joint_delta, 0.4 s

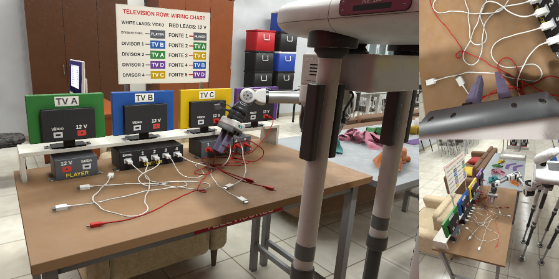R joints 68 92 -89 125 107 -63 -33, 645 72 115, 6 50 -86, 100 -8 2, 27. Torso joints 638. Base. Camera -398 771 467, 82 -52 -25, -53 -85 3

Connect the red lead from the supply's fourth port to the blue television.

R461454509421596295090500 T502 B500500500
